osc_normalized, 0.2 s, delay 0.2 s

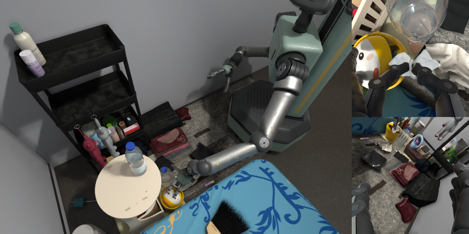R 391 18 368, 41 85 -34, 77 -12 63, 126, tips 0 -75 145, 23 74 147, 0 74 147, -23 74 147. L 514 667 167, 36 5 -93, -27 -95 -16, 0, tips 0 10 146, 23 -84 142, 0 -8 149, -23 -85 142. Camera 398 1082 1352, 16 -58 -80, -97 -24 -2

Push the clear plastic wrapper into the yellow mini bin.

[0.000, 0.000, 0.000, 0.000, 0.000, 0.000, -1.00, 0.000, 0.000, 0.000, 0.000, 0.000, 0.000, 0.000, 0.000, 0.000, 0.000, 0.000, 0.000, 0.012, 0.051, -0.024, 0.055, -0.025, 0.000, 1.00, 0.000, 0.000, 0.000, 0.000, 0.000, 0.000, 0.000, 0.000, 0.000, 0.000, -0.006, -0.009]
